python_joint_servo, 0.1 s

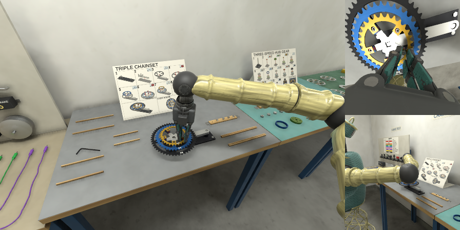R joints 98 34 93 118 -81 -94 -87, 604 -14 939, 1 -1 -100, -15 -99 1, 14. Torso joints 519. Base. Camera 138 4 1383, 81 5 -59, 6 -100 0
arm.servo_j([1.715, 0.598, 1.626, 2.053, -1.409, -1.642, -1.524])
arm.gripper.move(0.014)
torso.move(0.519)
base.move(0.000, 0.000, 0.000)

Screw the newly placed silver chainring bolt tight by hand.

arm.servo_j([1.690, 0.608, 1.651, 2.058, -1.423, -1.658, -1.972])
torso.move(0.520)
